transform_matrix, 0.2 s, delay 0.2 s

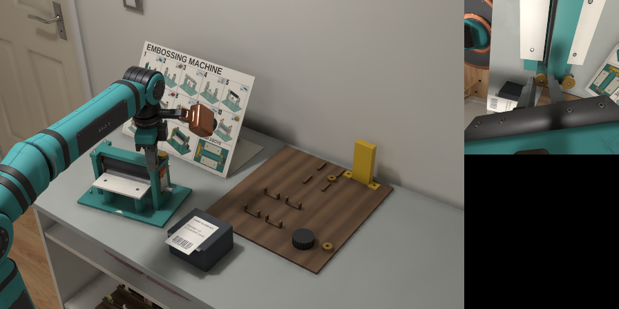R 530 -85 163, 0 0 -100, 98 21 0, 23. Base. Camera -660 -690 1117, 77 26 -58, 29 -96 -3
matrix: -0.205 0.979 0.000 0.530 0.979 0.205 0.004 -0.085 0.003 0.001 -1.000 0.163; gripper: 0.023
base: 0.000 0.000 0.000

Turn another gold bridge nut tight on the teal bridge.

matrix: 0.729 0.684 -0.006 0.530 0.684 -0.729 0.000 -0.085 -0.005 -0.004 -1.000 0.163; gripper: 0.000
